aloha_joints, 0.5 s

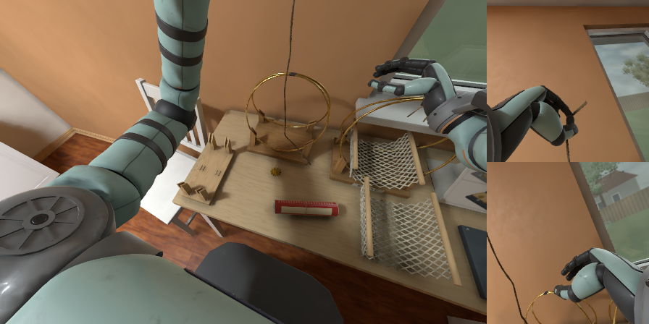R joints 111 76 -108 125 138 39 15, 527 -70 1160, 24 94 -23, 94 -17 28, 20, tips 13 23 105, 18 55 105, 3 56 106. L joints 73 31 -2 118 48 -86 81, 546 105 1376, 72 -61 -34, -56 -21 -80, 0, tips 15 -33 91, 16 -43 92, 5 -38 53. Torso joints 240. Base. Head 24 49. Camera 131 31 1353, 50 27 -82, 40 -91 -5
[1.271, 0.533, -0.042, 2.052, 0.835, -1.495, 1.406, 0.00, 0.015, -0.033, 0.091, 0.016, -0.043, 0.092, 0.005, -0.038, 0.053, 1.930, 1.324, -1.880, 2.181, 2.407, 0.683, 0.270, 0.25, 0.013, 0.023, 0.105, 0.018, 0.055, 0.105, 0.003, 0.056, 0.106, 0.240, 0.000, 0.000, 0.000, 0.416, 0.851]

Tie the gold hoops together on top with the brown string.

[1.466, 0.482, -0.065, 1.926, 0.729, -1.549, 1.472, 0.00, 0.016, -0.040, 0.087, 0.018, -0.036, 0.088, 0.005, -0.038, 0.053, 1.931, 1.324, -1.880, 2.181, 2.408, 0.682, 0.270, 0.25, 0.013, 0.023, 0.105, 0.018, 0.055, 0.106, 0.003, 0.056, 0.106, 0.240, 0.000, 0.000, 0.000, 0.416, 0.851]
